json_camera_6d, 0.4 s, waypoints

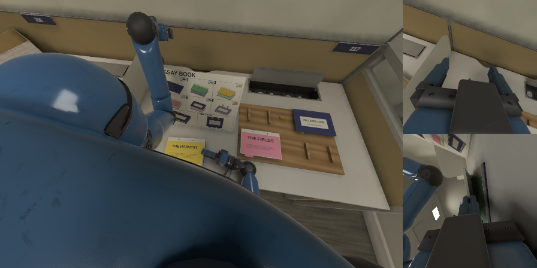R 14 94 690, -90 -32 29, 13 43 89, 5. L -179 -421 572, -4 -54 84, 100 -4 2, 94. Base. Head 32 65. Camera 1457, 0 -42 -91
{"right": {"position": [0.014, 0.094, 0.690], "rotation": [0.410, -0.842, 0.350, 0.130, 0.434, 0.892], "gripper": 0.005}, "left": {"position": [-0.179, -0.421, 0.572], "rotation": [-0.023, -0.840, -0.542, 0.999, -0.040, 0.020], "gripper": 0.094}, "base": [0.000, 0.000, 0.000], "head": [0.557, 1.132]}

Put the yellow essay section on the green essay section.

{"right": {"position": [0.010, 0.094, 0.690], "rotation": [0.395, -0.869, 0.298, 0.332, 0.438, 0.836], "gripper": 0.034}, "left": {"position": [-0.179, -0.420, 0.571], "rotation": [-0.025, -0.843, -0.537, 0.999, -0.040, 0.017], "gripper": 0.094}, "base": [0.000, 0.000, -0.001], "head": [0.556, 1.132]}
